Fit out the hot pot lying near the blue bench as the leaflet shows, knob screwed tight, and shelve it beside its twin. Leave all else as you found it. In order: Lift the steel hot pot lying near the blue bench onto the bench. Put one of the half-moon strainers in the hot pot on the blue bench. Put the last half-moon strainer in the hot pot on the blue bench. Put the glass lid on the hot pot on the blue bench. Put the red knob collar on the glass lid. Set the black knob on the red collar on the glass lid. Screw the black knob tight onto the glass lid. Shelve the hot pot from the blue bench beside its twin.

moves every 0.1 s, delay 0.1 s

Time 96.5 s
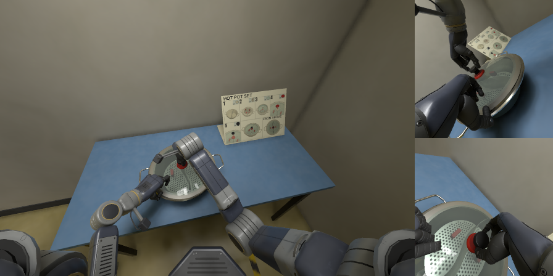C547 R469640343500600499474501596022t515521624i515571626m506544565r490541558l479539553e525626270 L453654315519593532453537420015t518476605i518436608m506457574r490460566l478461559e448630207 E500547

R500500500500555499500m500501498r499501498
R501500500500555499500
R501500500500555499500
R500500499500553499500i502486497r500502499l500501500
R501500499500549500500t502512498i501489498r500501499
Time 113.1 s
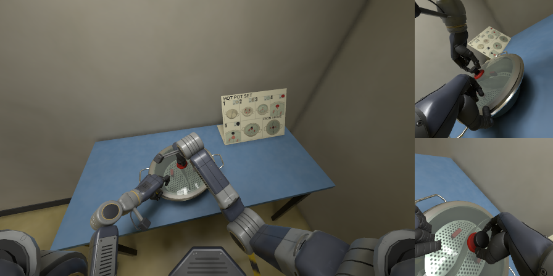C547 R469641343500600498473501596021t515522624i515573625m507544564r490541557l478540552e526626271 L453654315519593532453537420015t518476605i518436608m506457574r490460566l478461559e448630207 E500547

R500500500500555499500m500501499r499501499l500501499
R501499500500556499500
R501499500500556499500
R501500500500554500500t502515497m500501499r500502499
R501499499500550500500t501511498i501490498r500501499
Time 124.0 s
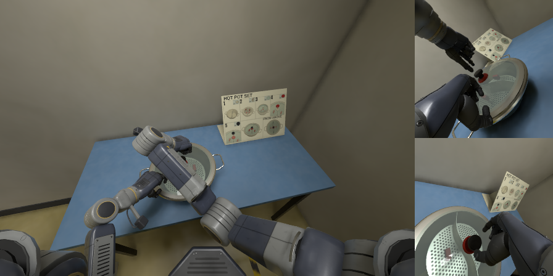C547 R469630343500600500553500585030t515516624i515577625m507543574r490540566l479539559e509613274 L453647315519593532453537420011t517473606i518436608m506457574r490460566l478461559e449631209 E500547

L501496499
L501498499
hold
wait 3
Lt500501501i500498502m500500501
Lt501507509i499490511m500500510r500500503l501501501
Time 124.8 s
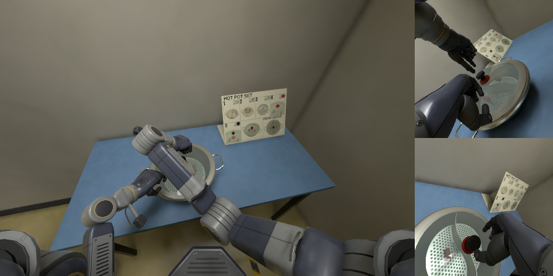C547 R469630343500600500553500585030t515516624i515577625m507543574r490540566l479539559e509613274 L453645315519593532453537420010t517471607i517435608m506457574r490460566l478461559e449631209 E500547

Lt502520517i499476517m498487534r499498526l502503513
Lt499532515i502468513m498456547r497473550l499491538
Lt497532507i504475505m498442537r497446548l494458546
Lt498519500m500452514r499439525l491434526
Lt498508499i502494499m500479502r500467506l492448503
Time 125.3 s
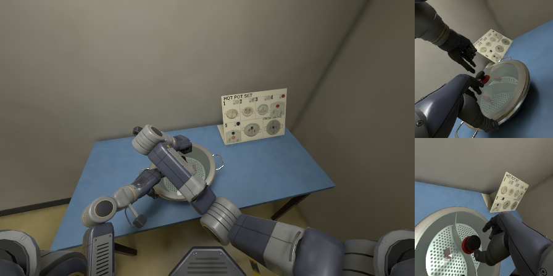C547 R469630343500600500553500585030t515516624i515577625m507543574r490540566l479539559e509613274 L453645315519593532453537420093t516508624i520398625m504402626r487411623l473422610e449631209 E500547

Lt499504499i501496499m500492499r500486499l499477494
Lr500493499l501493496
Ll501496498
hold
Rt500499500i500502500m499500501
Rt500493501i501509501m499501512r500499505l500500501 Lr500499500
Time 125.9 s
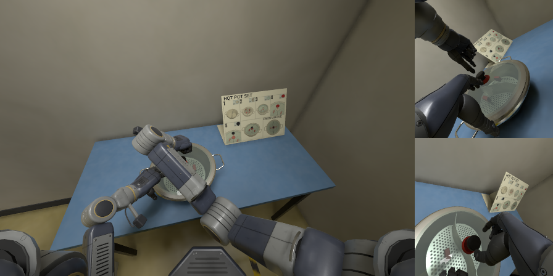C547 R469630343500600500553500585030t515516624i515577625m507543574r490540566l479539559e509613274 L453645315519593532453537420096t515512623i521394624m504394625r488394622l471395602e449631209 E500547

Rt500484501i503517501m498512532r499502527l501498514
Rt500477499i505523499m498539546r496529551l499510538
Rt501480497i504516498m498558535r498557548l493541546
Ri503510498m500541517r499555525l491562527
Rm500522501r501534504l494552503
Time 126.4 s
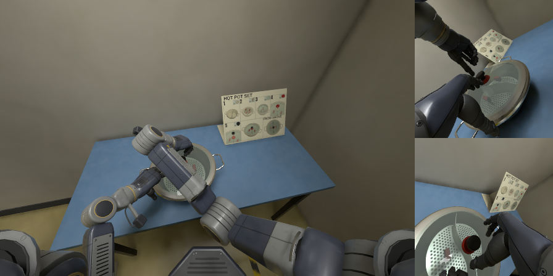C547 R469630343500600500553500585090t515491623i520603625m504590625r487580623l475564608e509613274 L453645315519593532453537420096t515513623i521394624m504394625r487393622l471395602e449631209 E500547

Rt500498500m500511499r500516498l500522495
Rr500510498l501509495
Rm500504500
hold
hold
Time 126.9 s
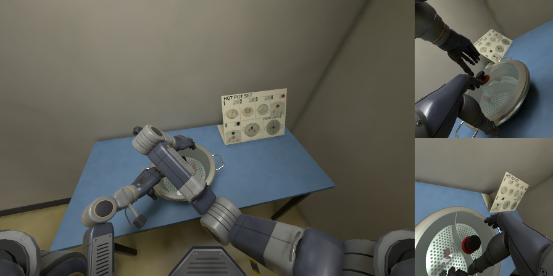C547 R469630343500600500553500585096t515488623i521606624m504606625r488607621l473601604e509613274 L453645315519593532453537420096t515513623i521394624m504394625r487393622l471395602e449631209 E500547

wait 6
R505499500500502503500t500509501i500491501m500495500r500494500l499495503 L497499499500496500500t500490501i500504501m500505500r500505500l501504502
R511499500499505507500t500516501i500484501m500488500r500487500l500489505 L492498499500491500500t500483501i500512501m500512500r500512500l501509505
R520500500497509513500t500515501i500486501m500488500r500488500l500489504 L485497499499483500500t500485501i500514501m500512500r500511500
R527500501496512518500t500512500i500488500m500488500r500488500l500488502 L479497500498476501500t500487500i500512500m500512500r500511500l500506503
R532500501496515521500t500513500i500488500m500488500r500488500l500487500 L476496501499472501500t500487500i500511500m500512500r500511500l500508503
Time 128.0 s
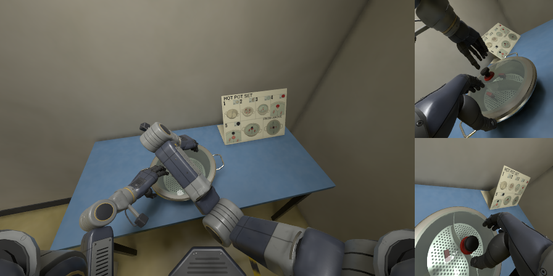C547 R475630343485599498561511579073t515504624i521590626m504594625r488594621l473589609e514617273 L447645315513593534469536412074t515496624i521408626m504406625r488405622l472404606e450628204 E500547

R535501501496517523500t500513500i500489500m500488500r500488500l500489500 L473495501499470500500t500487500i500511500m500512500r500511500l500510502
R536501501495517524500t500511500i500488500m500488500r500488500l500495500 L474495500498470497500t500488500i500511500m500512500r500511500l500511501
R536501501495517524500t500510500i500495500m500488500r500488500l500495500 L477495501497472493500t500491500i500512500m500512500r500512500l500513500
R536501500495517524500t500502500i500494500m500490500r500495500 L481496501496476486500t500501500i500501500m500501500r500508500l500508500
R535502500495517524500t500502500m500495500r500495500 L485498500496480479500t500495499i500504499m500502499r500508500l500508500
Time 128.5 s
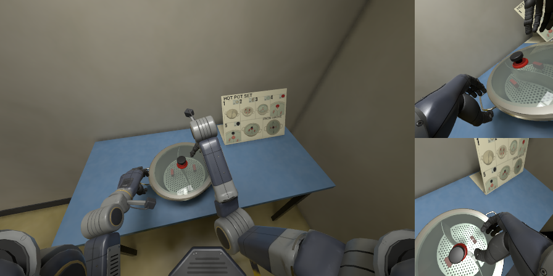C547 R492630345443582502569547554038t515521625i521574626m504575625r488574622l473574609e521624269 L433642316502595532522531408038t515479624i521426626m504425625r488423622l472421609e457629206 E500547

R535502500495518524500t500502500m500500499 L488499500496482476500t500501500i500502500m500502500
R535502500496518524500t500512498i500494499m500498500 L489499499496483474500t500495499i500505499
R534503499496517524500t500502499i500498499m500499500 L489499499497483474500t500499500i500502500
R533504499495517525500t500499500i500501500 L489499499497483474500t500498500
R532506499495517525500 L490500499496483473500t500492499i500504500m500503499
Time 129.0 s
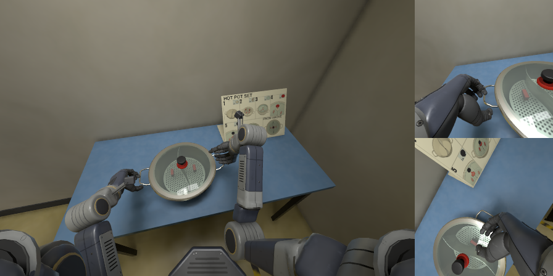C547 R510631346415548520552581527028t515527624i521568625m504571625r488571621l473573609e527629264 L427642316536588532562504421034t515476624i521429625m504427625r488429622l472427609e458633218 E500547

R531509499495517524500 L490500499496483473500t500499500i501500500m500501500
R528513499495517524500 L490501499496484474500t500494499i500504500m500503500
R526517499496516523500 L490501498496484474500t500504501i500499500m500501500
R523518498496515522500 L490500498497483474500m500501500
R520516498496514520500 L491501498497483474500
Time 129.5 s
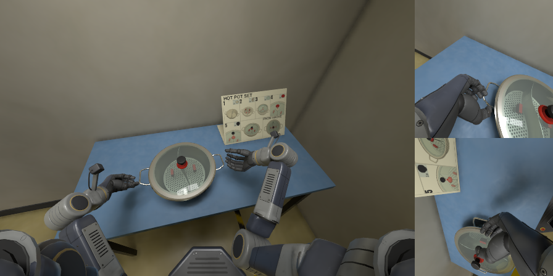C547 R526636347412510547515599507032t515524624i521570625m504571625r488571621l473573609e532633255 L423641316564564543575462445028t515473624i521431625m504430625r488429622l472427609e456636228 E500547

R514511498497510514500 L491501498496483474500t500502500
R509507499499506508500 L491501498496483474500
R504503499500503504500m500499500 L492501498496483473500
L492501498496483473500
L493501498497483474500
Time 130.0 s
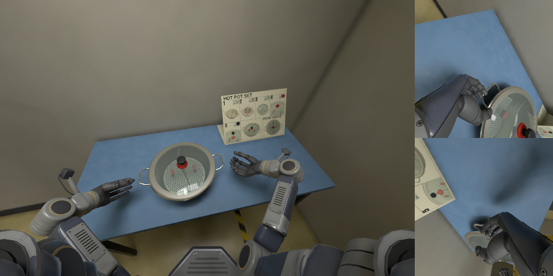C547 R532640347419495558496600503031t515524624i521570625m504570625r488571621l473573609e535634251 L418641316571531563558423473032t515476624i521430625m504430625r488429622l472427609e454637233 E500547

L493501498497483474500
L494501497496484474500
L494501498496484474500
L494501498497484475500
L495500498497486478500
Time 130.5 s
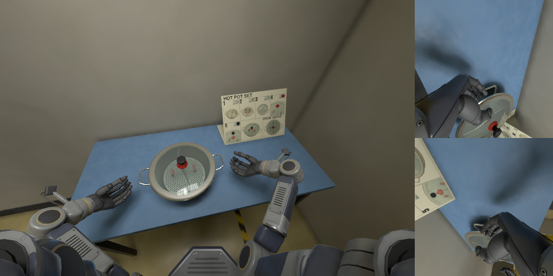C547 R532640347419495558496600503031t515524624i521570625m504570625r488571621l473573609e534634251 L414641317556503583519402491032t515476624i521430625m504430625r488429622l472427609e455637233 E500547

L497500498498490484500
L499500499499494490500
L500500499499497496500
L500499499500499499500
hold
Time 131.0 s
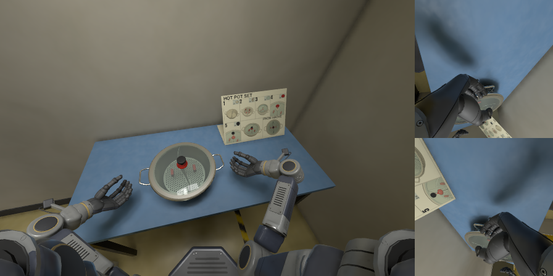C547 R532640347419495558496600503031t515524624i521570625m504570625r488571621l473573609e534634251 L412641316543495590498400495032t515476624i521430625m504430625r488429622l472427609e456637232 E500547

hold
R499506500 L501505501
R498513501 L502513502
R497522501e501500494 L503522504
R495528502500501500500 L503528506
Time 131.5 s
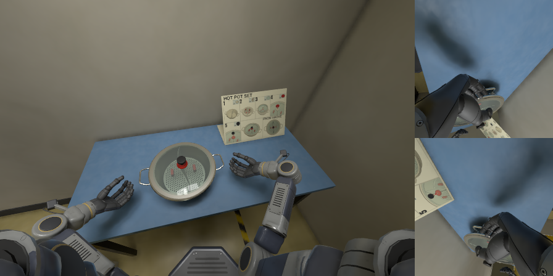C547 R531646348419495558496600503031t515524624i521570625m504570625r488571621l473573609e535635249 L412646318544494590498400495032t515476624i521430625m504430625r488429622l472427609e456636231 E500547

R493529503 L503528507
R491526505 L504525509
R487518508 L507518514
R483509511 L510510518
R482504513 L510503520
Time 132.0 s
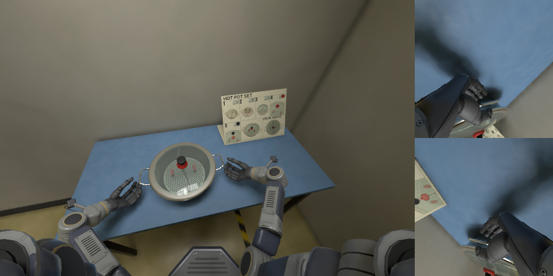C547 R524658352419495559496600503031t515524624i521570625m504570625r488571621l473573609e534635249 L416658325544494590498400495032t515476624i521430625m504430625r488429622l472427609e456636230 E500547

R482501513 L510500520
R481500513 L511500520
R482500512 L510500518
R487499509 L507499514
R492499505t500503500i500496500m500496500r500496500l500496500 L506499509t500496500i500503500m500504500r500505500l500504500
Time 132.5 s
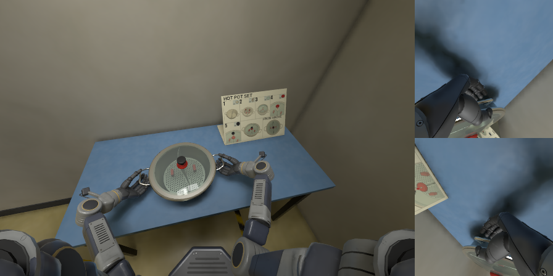C547 R515659359419495559496600503031t515524624i521570625m504570625r488571621l473573609e529632254 L421659336544494590498400495032t515476624i521430625m504430625r488429622l472427609e453637232 E500547

R496499502t500504500i500495500r500495500l500495500 L503499504i500504500m500505500r500506500l500505500
Rt500504500i500495500m500495500r500495500l500495500 Lt500496500m500505500r500506500l500505500
R500498499t500504500i500495500m500495500r500495500l500495500 L501498499500501501500t500496500i500504500m500505500r500506500l500505500
Rt500503500i500495500m500495500r500495500l500495500 Li500504500m500505500r500506500l500505500
R501498499t500504500i500495500m500495500r500495500l500495500 L500498499500500500500t500496500i500504500m500505500r500506500l500505500
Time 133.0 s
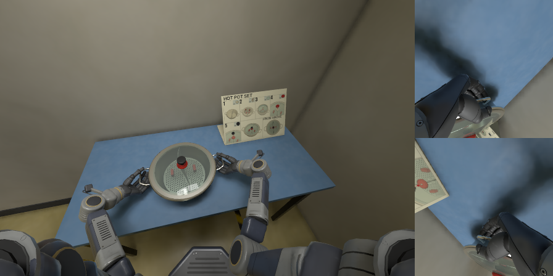C547 R513659360419495559496600503018t515530624i521562626m504562625r488563622l472565609e529632254 L422658337544495590498400495019t515470624i521436625m504438625r488439622l472435609e453637232 E500547

R501498499i500494500m500495500r500495500l500495500 L500498499t500496500i500504500m500505500r500506500l501505500
R500498499t500504500i500494500m500495500r500495500l500495500 L500498499t500496500i500504500m500505500r500506500l501505500
R500498499t499504500i500499499m500495500r500495500l500495500 L500498499t500496500i500504500m500505500r500506499l500505500
R500497499t499504500i500500499m500495500r500495500l500495500 Lt500496500i500499500m500505500l500505500
Rt500504500m500495500r500495500l500495500 L500497499t500496500m500505500r500503500l500505500
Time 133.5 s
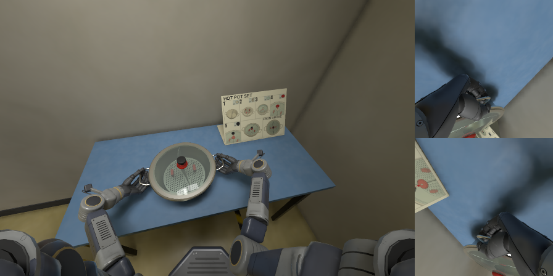C547 R514658360419495559496600503007t515535624i521561626m504554625r488555622l472557609e529632254 L421658337544495590498400496007t516464624i521439626m504445625r488448621l472443609e453637232 E500547

Rt500504500m500496500r500496500l500496500 Lt499496500m500504500l500504500
Rt500504500 L501499499t499496500
Rt500504500 Lt500496500
Rt500504500 Lt500499500
R500498499t501506498i499494498m500498499r500498500l501498500 Lt501494498i500505499m500502499
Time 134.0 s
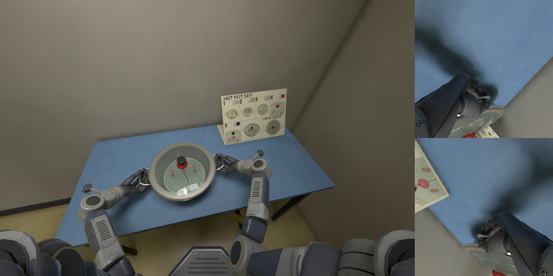C547 R514658360419495559496600503000t515541624i521562626m504551625r488551622l472553609e529632254 L421658337544495590498400495001t515459624i521437626m504449626r488449622l472447609e453637232 E500547

R500497499 L501497499
R500495500t500505498i500493498m500497499r500497500l500497500 L500495499t501495498i500505499m500503499l500501500
R500490500l500499500 L500491500t500497499r500501499
R501486499 L501486500
R503483497t500504499i499493498m501497499l500498499 L504483500501501500500t500497499i500507498
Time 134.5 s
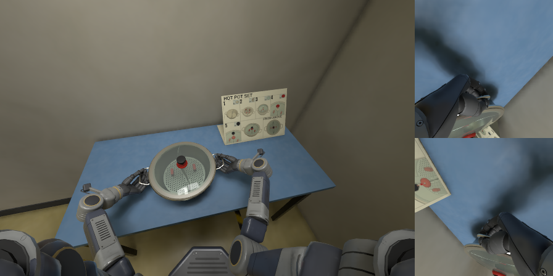C547 R514655359419495559496600503000t516546623i521560626m504549625r488549622l473552610e529632253 L422655336544495590498400495000t516455623i521437626m504451625r487449622l472447609e453637231 E500547

R507483494500501501500t500505498i499492498 L507484499t500496498m500502499
R513484490500503501500t500505498l500499500 L511485499500503499500t500495498i500508498m500503499
R518488486499504501500t500506497 L517489499500504499500t500495498
R524493482499505500500t500507497i500492497m500496498r500497499e510505485 L522492500500505500500t500495498i499508497
R528496479500505500500t500508496i500492497l500498499 L526496499500506500500t500494498i499509497m501503498
